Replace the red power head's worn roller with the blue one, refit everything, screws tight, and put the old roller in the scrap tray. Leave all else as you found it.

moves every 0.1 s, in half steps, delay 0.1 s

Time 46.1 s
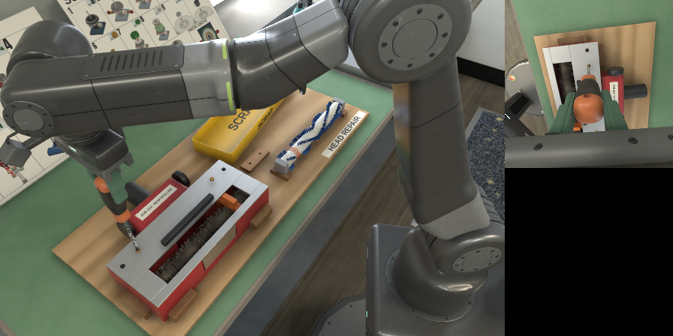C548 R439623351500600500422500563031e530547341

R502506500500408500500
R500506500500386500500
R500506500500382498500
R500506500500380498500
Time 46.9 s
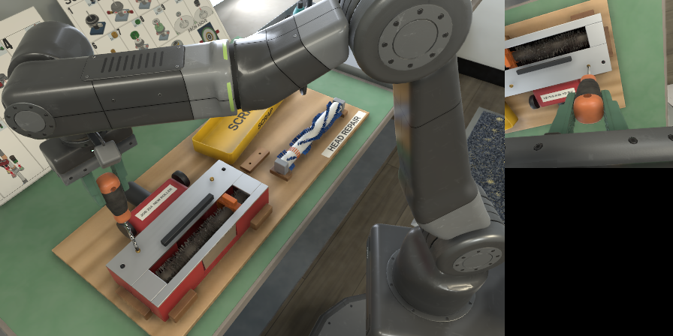C548 R439624351500600500435500424031e529548341

R502506498500380500500
R502506498500382500500
R502506498502382500500
R502506498502380500500
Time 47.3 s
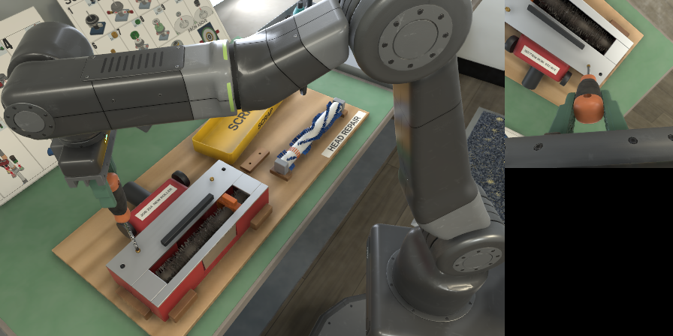C548 R439624351500600500517500401031e529548341

R502506500500380500500
R502506500500382500500
R504506500500382500500
R504506498502380500500
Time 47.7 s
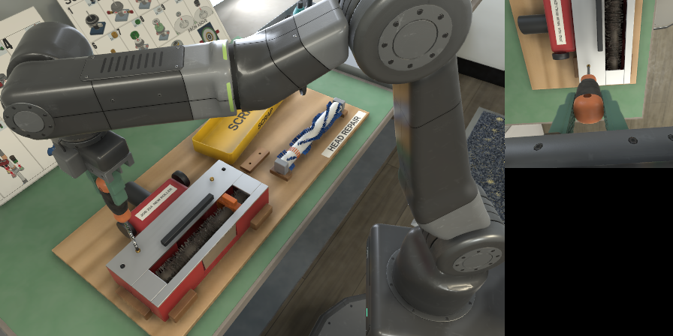C548 R439624350500600500587500450031e529548341

R504506500502380500500
R504506500500382500500
R504506502500382500500
R502506500500380500500
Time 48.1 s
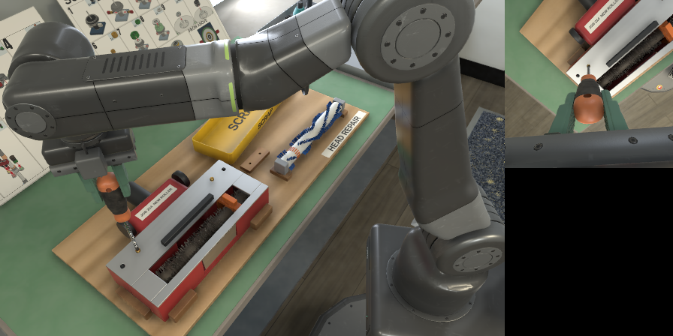C548 R439623350500600500594500535031e530547341

R502506500500380500500
R502506500500380500500
R502506502500390500500
R502506500500430500500
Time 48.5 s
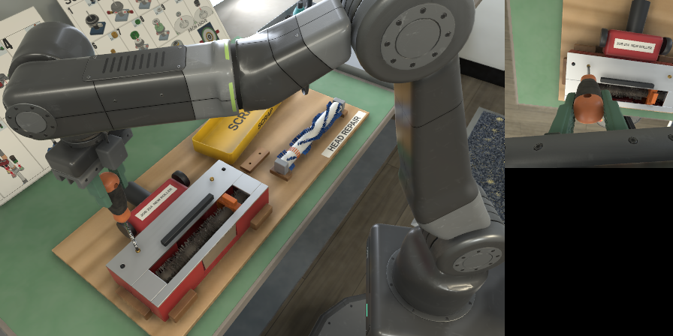C548 R439623351500600500532500595031e530547341

R502506500
R502506500500494500500
hold
hold
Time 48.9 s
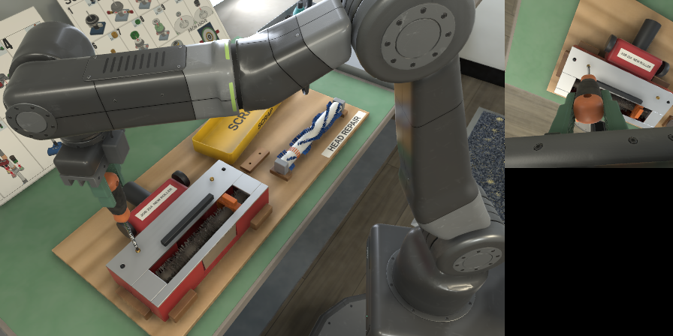C548 R440623351500600500513500599031e530547341

R502498500500504500500
R502490500500518500500
R502488500500556500500
R502494498500594500500
R502498498500612500500
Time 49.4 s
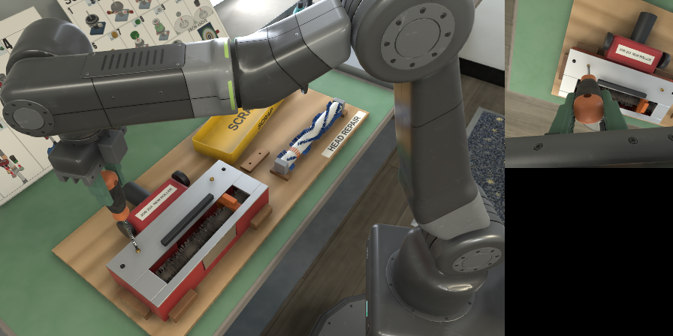C548 R439622351500600500532500595031e530547341

R502498498500616500500
R502498500500616500500
R502498500500616500500
R500498500500616500500
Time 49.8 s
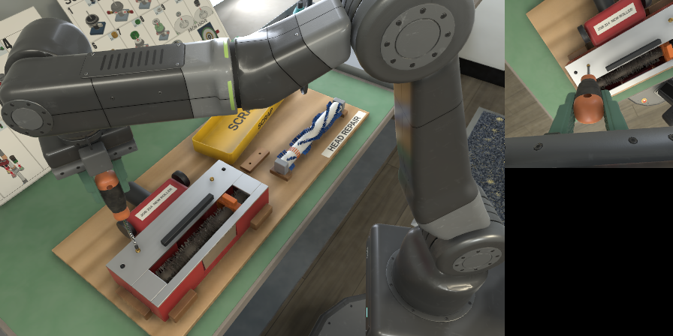C548 R439622350500600500593500537031e530547341

R500498500500618500500
R500500500500618500500
R502500500500616502500
R502498500500616502500
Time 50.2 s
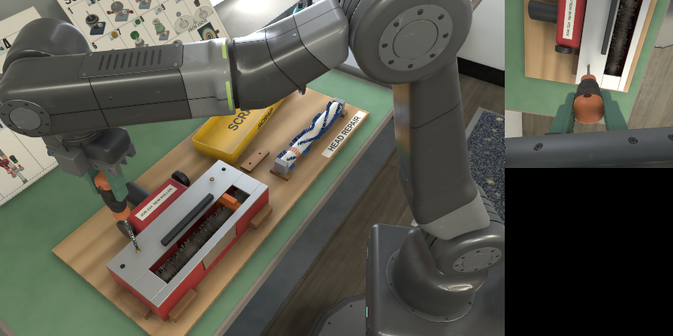C548 R439622350500600500588500452031e530547341

R502496500500616500500
R500498502498616500500
R500500502498616500500
R502498502500618500500
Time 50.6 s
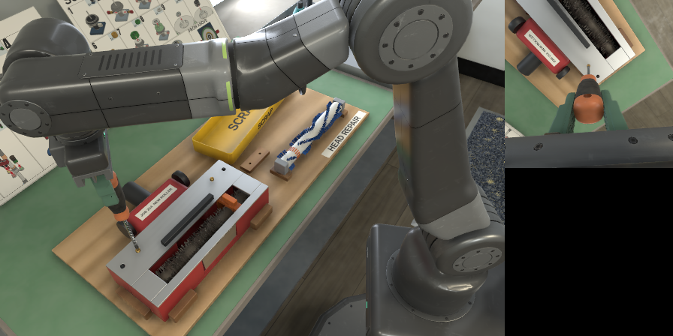C548 R439622350500600500520500402031e530547341

R504498502500618500500
R504498502500616500500
R504498502500616500500
R502498502500616500500
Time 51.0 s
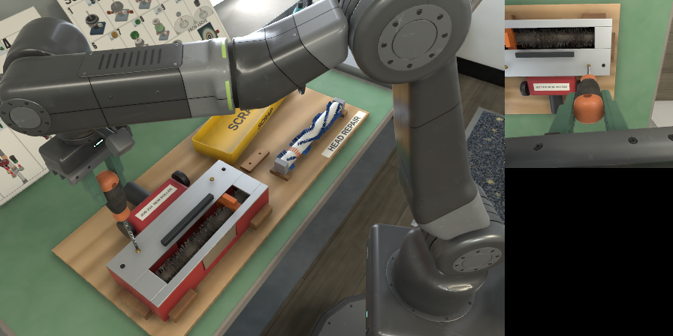C548 R439622351500600500437500423031e529548341

R504498502500616500500
R504500500500616500500
R504500500500608502500
R502506500500568502500
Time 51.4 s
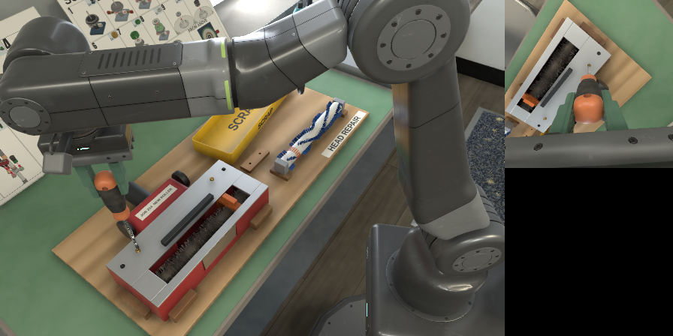C548 R439622351501600500400501509031e530547341

R502512500500518500500
R502510500500456500500
R502506500500406500500
R502506500500384500500
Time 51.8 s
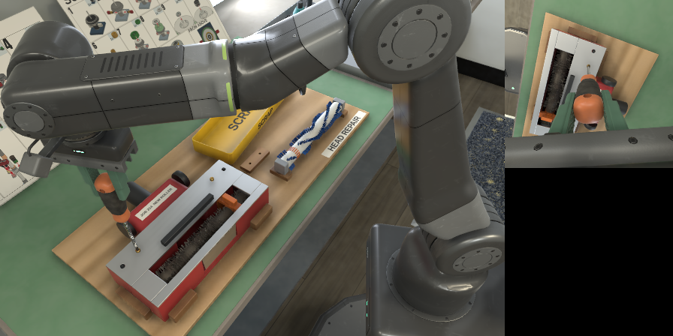C548 R439623351500600500401500515031e529547341

R500506500500380500500
R500506498500380500500
R500506498502380500500
R502506498502380500500
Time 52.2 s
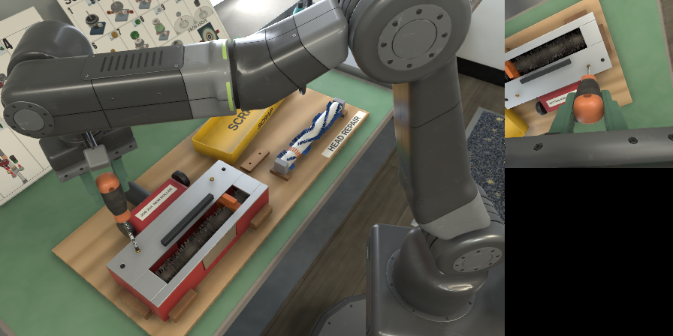C548 R439623351500600500425500434031e529548341

R502506498500380500500
R502506500500380500500
R502506498500380500500
R502506498502380500500
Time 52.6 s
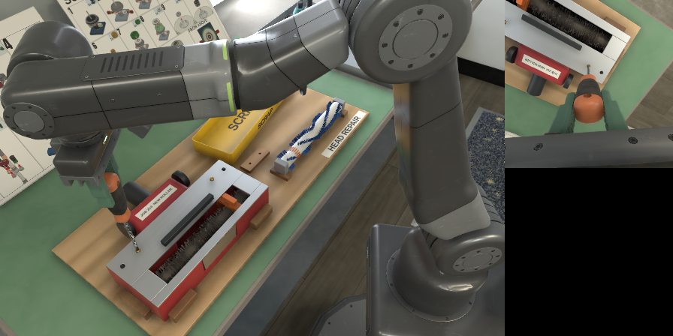C548 R439623351500600500504500400031e529548341

R502506498502378500500
R504506500500378500500
R504506500500380500500
R504506500500380500500
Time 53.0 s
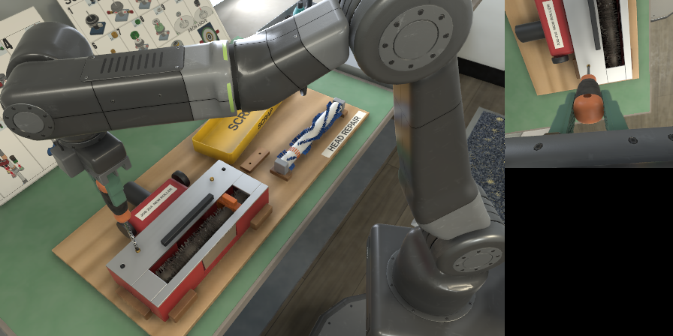C548 R439623350500600500580500441031e530547341

R504506500502380500500
R504506500502380500500
R502506500500380500500
R502506502500380500500
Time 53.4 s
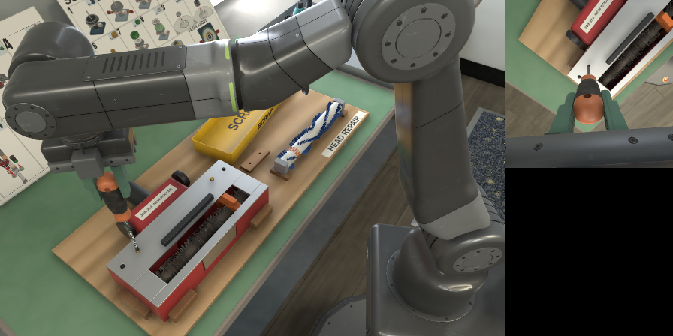C548 R439623350500600500597500525031e530547341

R502506502500380500500
R502506502500380500500
R502506502500386500500
R502506500500428500500
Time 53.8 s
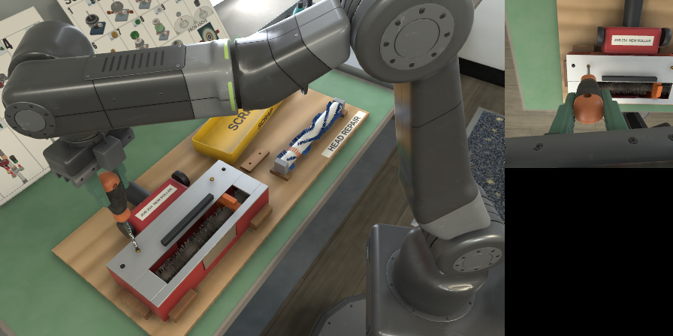C548 R439623351500600500542500591031e530547341

R502506500500474500500
hold
R502506500500498500500
R502504500
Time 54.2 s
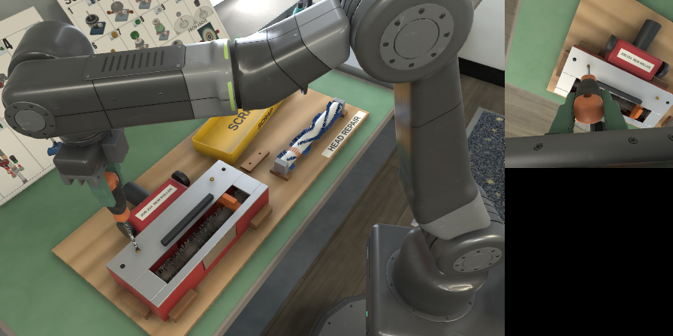C548 R439623351500600500512500599031e530547341

R502498500500504500500
R502490500500518500500
R504490500500556500500
R504494498500594500500
R502496498500612500500
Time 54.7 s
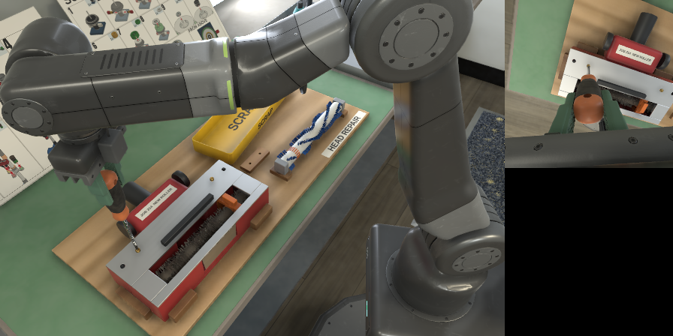C548 R439622351500600500532500595031e530547341

R502498498500616500500
R502498498500616500500
R500498498500616500500
R500498500500616500500
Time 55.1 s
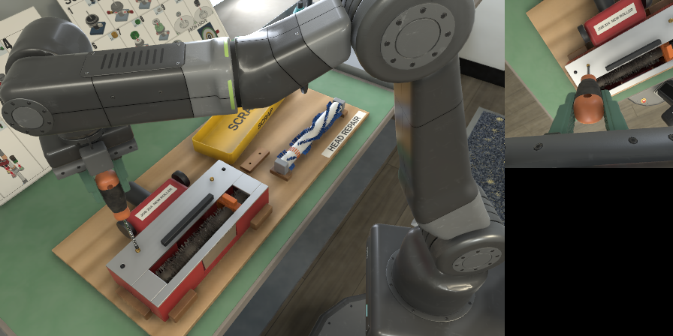C548 R439622350500600500592500538031e530547341

R500498500500616500500
R502498500500618500500
R502500500500618500500
R500500502500616500500
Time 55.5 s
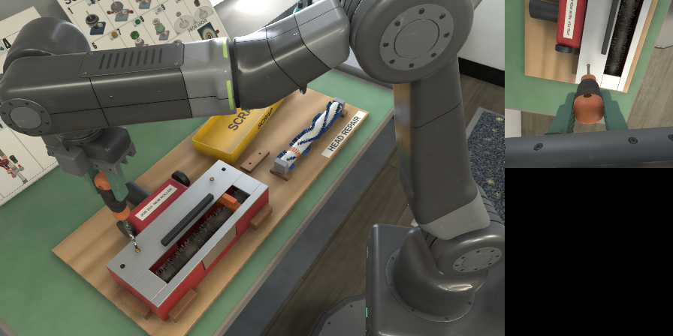C548 R439622350500600500588500453031e530547341

R500498502500616500500
R502498502500616500500
R502498500500616500500
R502498502500616500500
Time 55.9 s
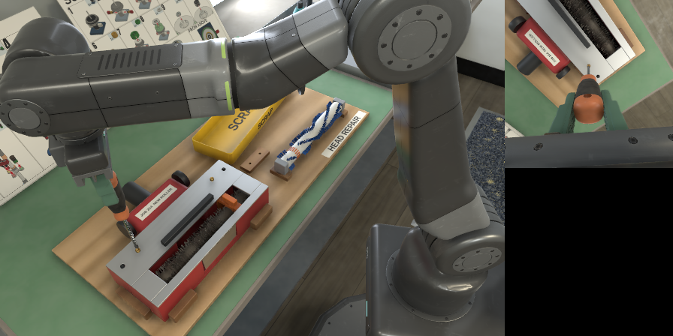C548 R439622351500600500520500402031e529548341

R502498502500616500500
R502498502500618502500
R504498502500618502500
R504498502500616500500
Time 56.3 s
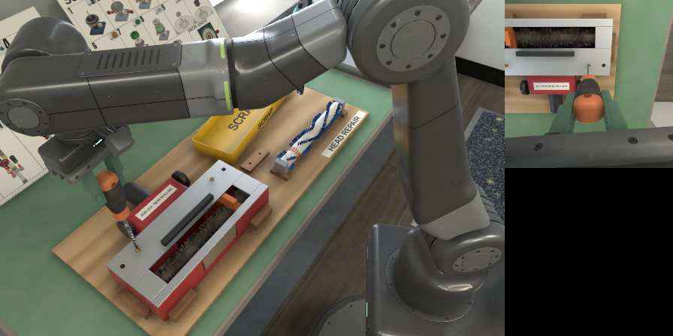C548 R438622351500600500437500422031e529548341

R504498502498616500500
R504500500500616500500
R504500500500608500500
R502506500500568500500
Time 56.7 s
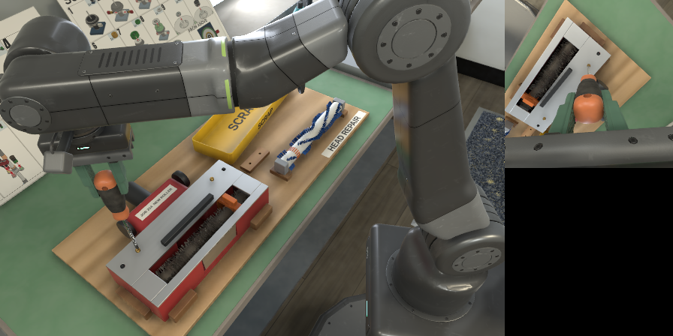C548 R439622351501600500400500508031e530547341

R502514500500516502500
R502510500500454502500
R502506500500408500500
R500506500500386498500
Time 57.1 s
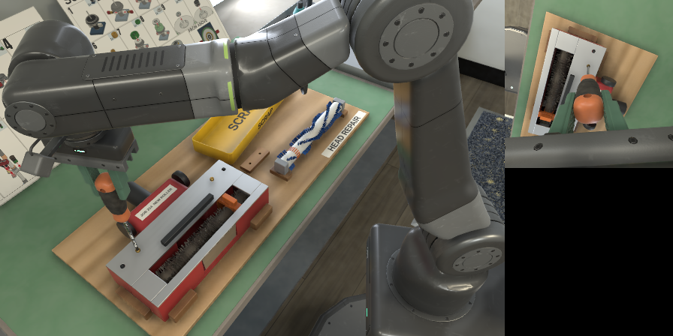C548 R439623351499600500401499513031e530547341

R500506498500380498500
R502506498500380500500
R502506498500380500500
R502506498500380500500
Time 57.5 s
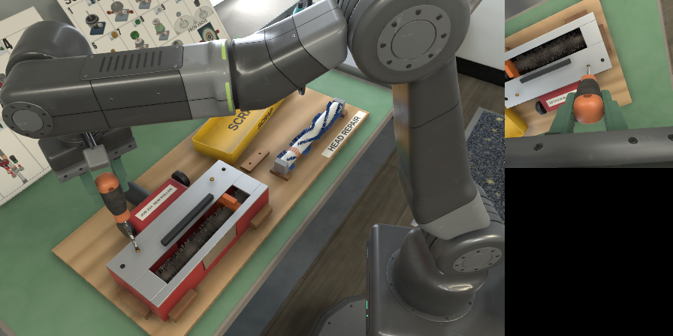C548 R439623351500600500425500433031e529548341

R502506498502380500500
R502506498502380500500
R502506498502380500500
R502506500500380500500
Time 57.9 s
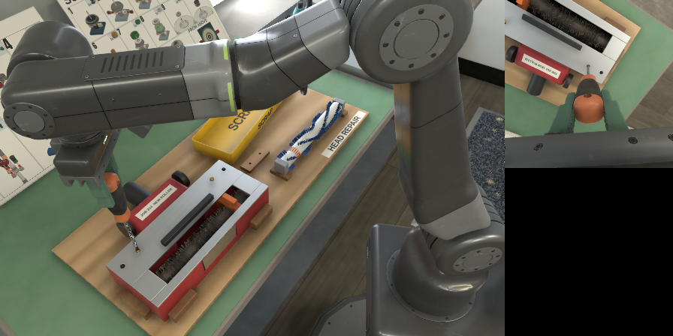C548 R439623351499600500504500400031e530547341

R502506500500380500500
R502506500502380500500
R504506498502380500500
R504506500500380500500
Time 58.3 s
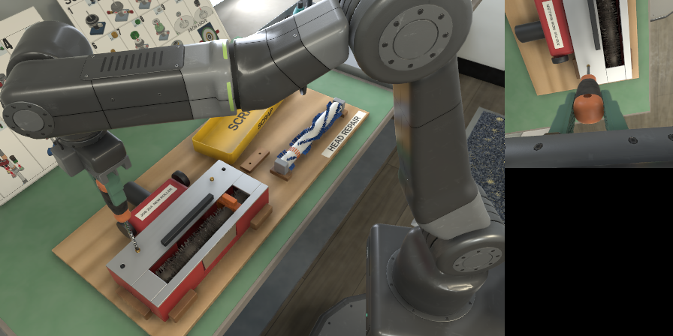C548 R439623350500600500580500440031e529548341

R504506500500380500500
R504506500500380500500
R504506500500380500500
R502506502500380500500
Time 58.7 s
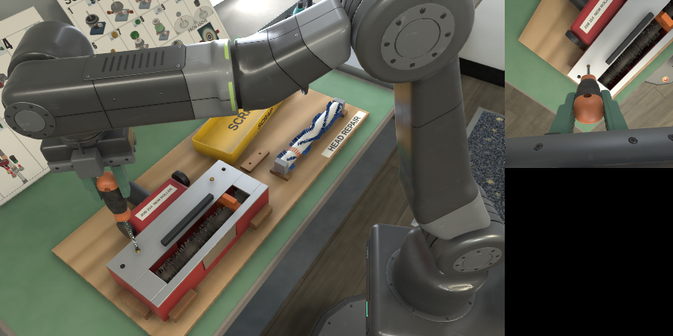C548 R439623350500600500597500524031e530547341

R502506502500380500500
R502506502500380500500
R502506502500388500500
R502506500500428500500
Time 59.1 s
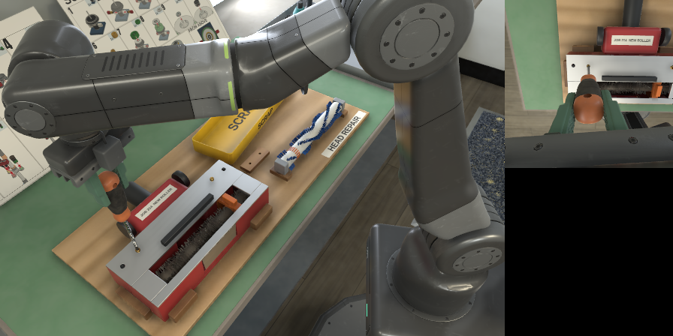C548 R439623351500600500542500591031e530547341

R502506500500472500500
hold
hold
R502498500500504500500
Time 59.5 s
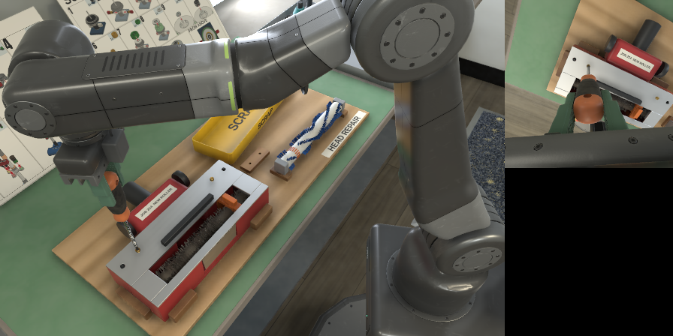C548 R439623351500600500512500599031e530547341

R502490500500518500500
R502488498500556500500
R504494498500594500500
R504498498500612500500
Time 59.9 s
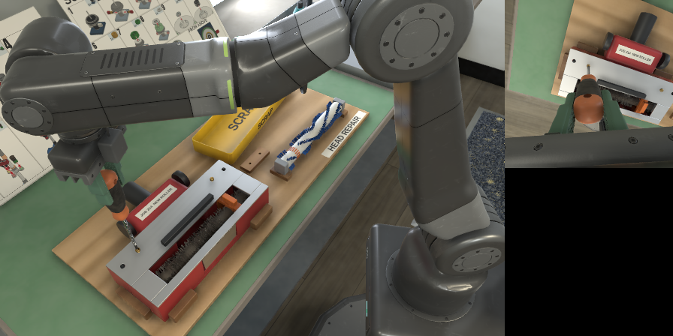C548 R439622351500600500532500595031e530547341

R502498498500616500500
R500498498500616500500
R500498500500616500500
R502498500500618500500
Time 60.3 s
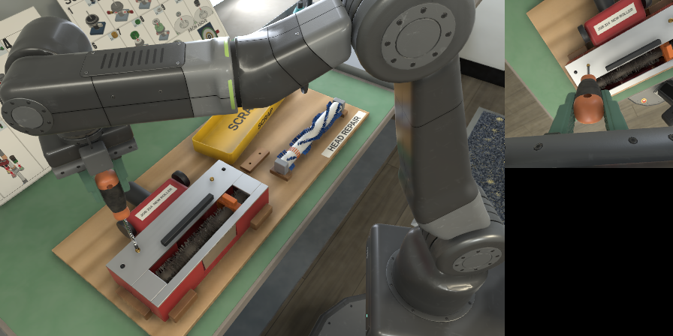C548 R439622350500600500593500538031e530547341

R502498500500618500500
R500498500500616500500
R500498500500616500500
R500500500500616500500
